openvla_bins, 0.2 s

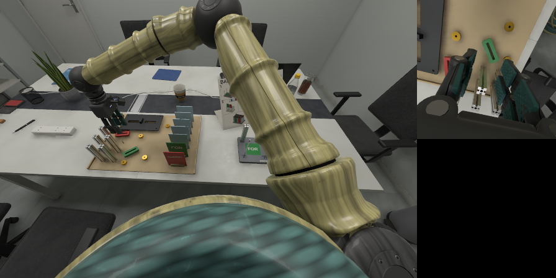R -421 -59 697, 2 63 77, -5 77 -63, 42. Base. Head -15 51. Camera 709, 0 -63 -78

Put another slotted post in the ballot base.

94 131 126 128 128 128 97 128 128 128 128 128
